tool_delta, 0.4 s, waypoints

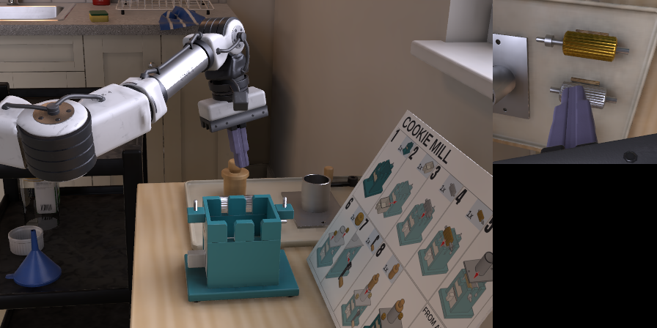R -1 418 1133, 17 99 2, -88 16 -45, 0. Base. Camera 554, 1 35 94, 100 -2 0

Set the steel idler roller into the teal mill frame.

R491500514495499510540 B500500500
